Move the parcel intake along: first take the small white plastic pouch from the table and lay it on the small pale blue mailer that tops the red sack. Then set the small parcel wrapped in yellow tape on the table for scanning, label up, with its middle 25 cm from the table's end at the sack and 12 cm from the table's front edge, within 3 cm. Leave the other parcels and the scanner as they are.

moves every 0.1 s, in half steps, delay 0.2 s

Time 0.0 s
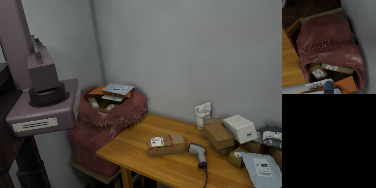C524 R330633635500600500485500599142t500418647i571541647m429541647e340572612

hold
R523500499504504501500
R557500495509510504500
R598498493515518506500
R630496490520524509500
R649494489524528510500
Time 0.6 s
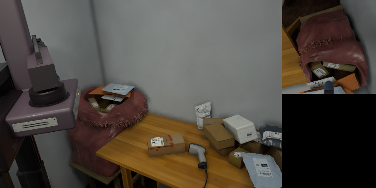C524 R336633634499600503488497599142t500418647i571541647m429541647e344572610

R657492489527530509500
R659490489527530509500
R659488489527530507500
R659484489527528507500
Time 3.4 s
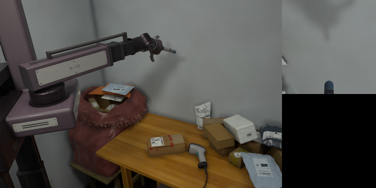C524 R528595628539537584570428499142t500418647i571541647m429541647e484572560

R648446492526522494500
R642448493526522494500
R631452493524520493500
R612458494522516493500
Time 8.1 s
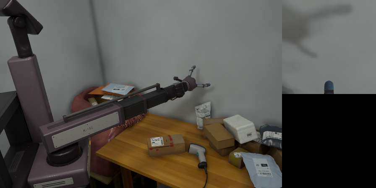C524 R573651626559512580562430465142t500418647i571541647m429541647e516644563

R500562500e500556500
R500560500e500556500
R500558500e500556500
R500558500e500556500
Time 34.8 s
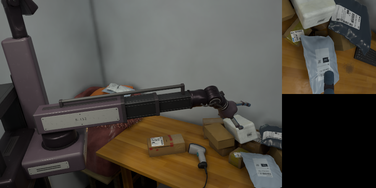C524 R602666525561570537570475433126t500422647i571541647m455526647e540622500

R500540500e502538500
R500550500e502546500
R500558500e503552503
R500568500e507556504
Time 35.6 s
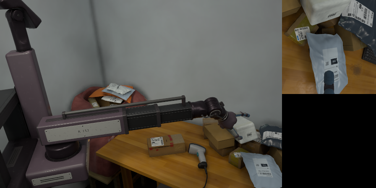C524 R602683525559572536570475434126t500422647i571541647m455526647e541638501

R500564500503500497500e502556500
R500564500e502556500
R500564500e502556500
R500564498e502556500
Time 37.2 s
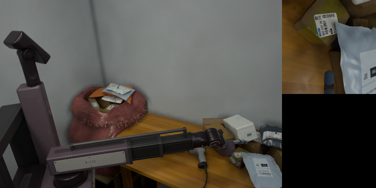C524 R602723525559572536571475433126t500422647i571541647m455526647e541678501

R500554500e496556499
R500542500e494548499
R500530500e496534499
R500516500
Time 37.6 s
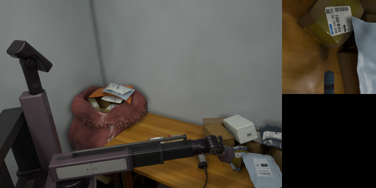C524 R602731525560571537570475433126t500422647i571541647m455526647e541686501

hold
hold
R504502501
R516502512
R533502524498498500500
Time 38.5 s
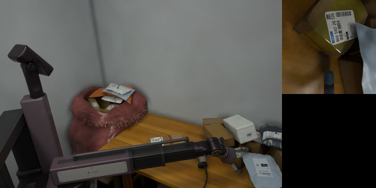C524 R607734529560571537571474434126t500422647i571541647m455526647e545691503

R522500518
R511498507
hold
hold
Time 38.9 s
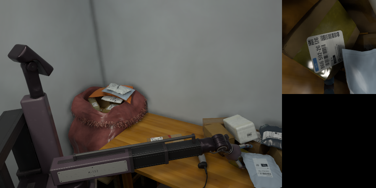C524 R614734534560571537571474435126t500422647i571541647m455526647e552690508

hold
Rt500511500m517490500
Rm515491501
Rt500511500m514492501
Rt500506500m514492500
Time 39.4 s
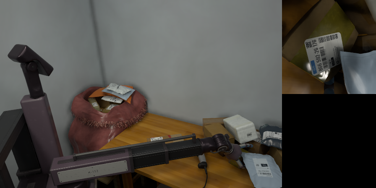C524 R615734534560571537571473435115t500428647i571541647m462522648e553690508

Rt500506500m514491499
Rt500509499m515490497
Rt500513499
Rt500516499
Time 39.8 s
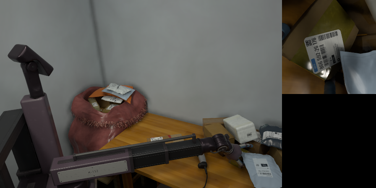C524 R615734534560571537571473435105t500432646i571541647m474518649e553691508

Rt500518501
Rt500519502
hold
hold
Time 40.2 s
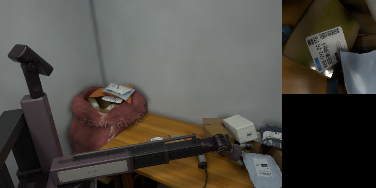C524 R615734534560571537571473435102t500436645i571541647m478522649e553691508

R480498487
R460498472
R437496456502500499500
R424496447
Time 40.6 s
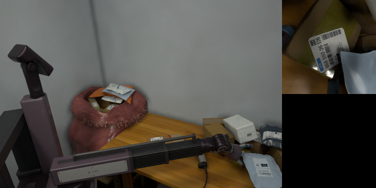C524 R614734534560571537571473435102t500439647i571541647m477524649e552690508

R419496441
R419496441500500498500
R426496447
R437498456
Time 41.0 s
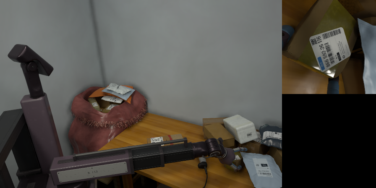C524 R600733524561570538571474435102t500439647i571541647m477524649e536690497

R460498472
hold
hold
hold
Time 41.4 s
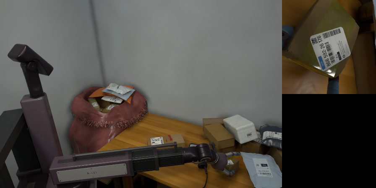C524 R590733517561569538571473435102t500439647i571541647m477524649e528690492

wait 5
R500496500
R500484500502500499500e499488496
R500468500e499470496
R499450498e497458495
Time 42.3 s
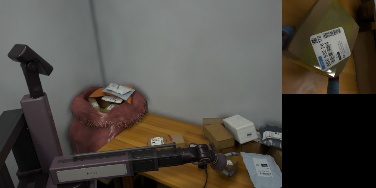C524 R590732517561569538571473435102t500439647i571541647m477524649e528689492

R500436498500500500500e495448497
R500430500e495444497
R500434500e497444497
R498438500e499444498
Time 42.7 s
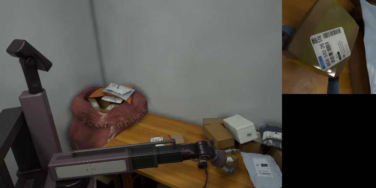C524 R590724517562568539570473434102t500439647i571541647m477524649e527681492

R500438500e500446498
R500438500e500446498
R500440500e502444500
R500450500e506446501
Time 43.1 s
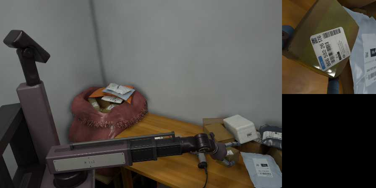C524 R590715517563568539570473434102t500439647i571541647m477524649e527674492

R500468500e506462501
hold
hold
hold
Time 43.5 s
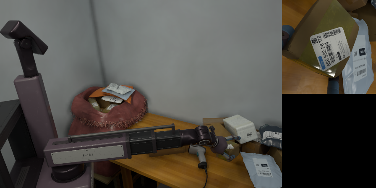C524 R590706517562569538571473434102t500439647i571541647m477524649e528664492

R466500496500504500500
R429502495500510502500
R387504499497518503500
R366504511497524503500
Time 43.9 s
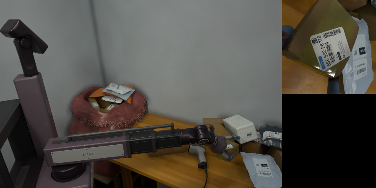C524 R586707516562569537569473433102t500439647i571541647m477524649e522664492

R359504538497530503500
R363502564500534502500
R377500594500536502500
R393500612500538500500
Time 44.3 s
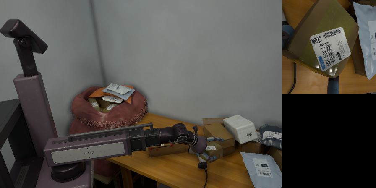C524 R565707519566571527560473424102t500439647i571541647m477524649e504664498

R402500624500536500500
R405500627502534500500
R402500624502532500500
R397498619502532500500
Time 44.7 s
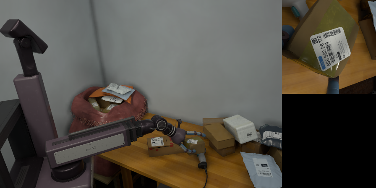C524 R544708541570571510540473412102t500439647i571541647m477524649e478664524

R389498611502530500500
R381498601502528500500
R372500588502528500500
R364500576500528500500
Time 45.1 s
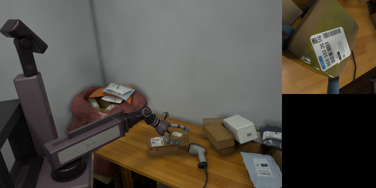C524 R527707558571571498525473407102t500439647i571541647m477524649e467664541

R359502565500528500500
R353502555500526500500
R350502542502526500500
R350502532501528502500
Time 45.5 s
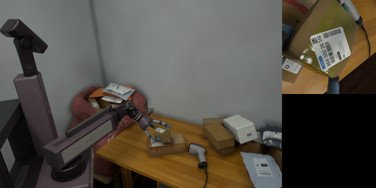C524 R500707572569570485507473404102t500439647i571541647m477524649e444664560

R359502523501528502500
R370502518500526502500
R390502513500522502500
R414504508500518502500
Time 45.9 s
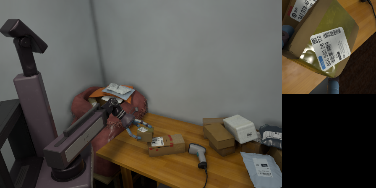C524 R475707576566570475491474404102t500439647i571541647m477524649e425664568

R448502504
hold
hold
R500502500
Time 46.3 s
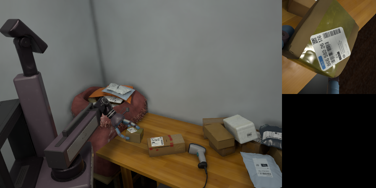C524 R463707577564571470484474405102t500439647i571541647m477524649e418664572

hold
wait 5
R500504500e500506502
R500514500e500516502
R500532500e500532502
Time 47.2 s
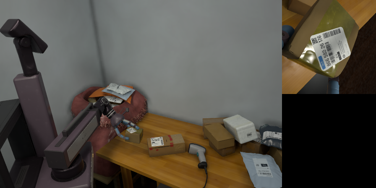C524 R463707577564571470484474405102t500439647i571541647m477524649e418664572

R500548500e502546500
R500564500e504554499
R500566500e504556499
R500564500e504556499
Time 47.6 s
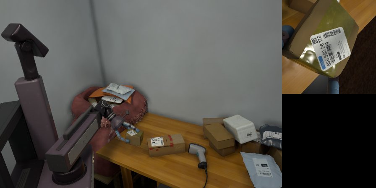C524 R463713577563571470484474405102t500439647i571541647m477524649e418668572

R500564500e502556500
R500562500e502554500
R500562500e502554500
R500558500e500556502
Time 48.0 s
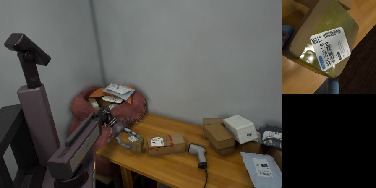C524 R463724577563572470484474405102t500439647i571541647m477524649e418678572

R500550500e497556503
R500534500e497542503
hold
hold
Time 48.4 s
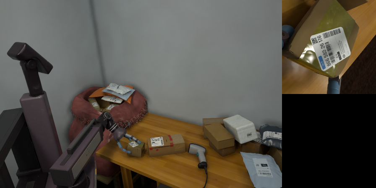C524 R463733577563571470484474405102t500439647i571541647m477524649e418688572

hold
Rt500491500m495502500
Rt500494502m482510501
Rt500496502m481511501
R500502500t500494501m483508499
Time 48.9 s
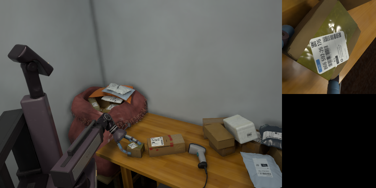C524 R463734577564571470484474405106t500435647i571541647m474525650e418691572

Rt500490499m493498497
Rt500489498m497494497
R500500500m500493498
hold
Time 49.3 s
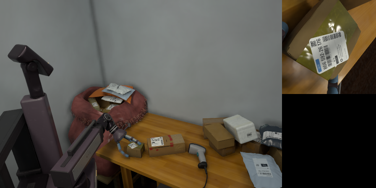C524 R463734577564571470484474405124t500425648i571541647m457531649e418691572

Rt500500499m500498499
Rt500501500m500499499
hold
hold
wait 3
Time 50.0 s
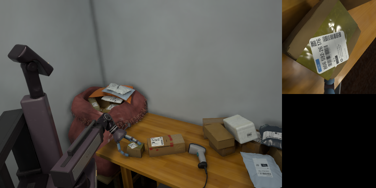C524 R463734577564571470484474405124t500422647i571541647m457526647e418691572

hold
R500496500
R500484500e500486502
R500468500e500470502
R500450500e498456501
R500436500e495448503
R500432500e495444503
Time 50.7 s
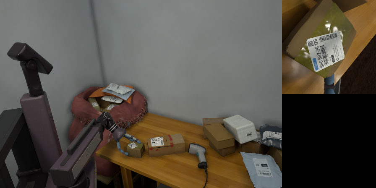C524 R463731577564571470484474405124t500422647i571541647m457526647e418689572

R500434498e497444503
R500436498e500444502
R500436498e500446502
R500438500e500446502
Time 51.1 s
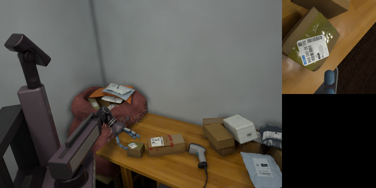C524 R463720577565570469484473405124t500422647i571541647m457526647e417679572

R500446500e502444500
R500462500e504456499
hold
hold
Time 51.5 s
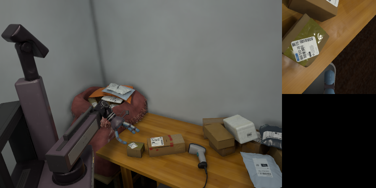C524 R463710577564570469484474405124t500422647i571541647m457526647e418667572

hold
hold
hold
hold
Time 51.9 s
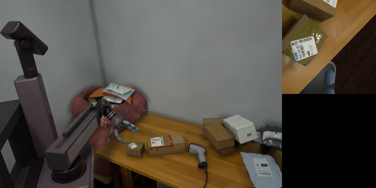C524 R463709577564571470484474405124t500422647i571541647m457526647e418666572

hold
hold
hold
hold
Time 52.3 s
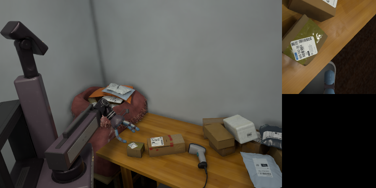C524 R463709577564571470484474405124t500422647i571541647m457526647e418666572

hold
hold
hold
hold
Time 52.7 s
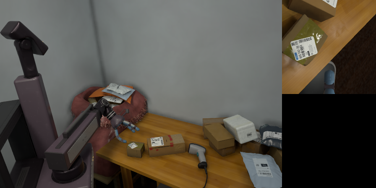C524 R463709577564571470484474405124t500422647i571541647m457526647e418666572

done
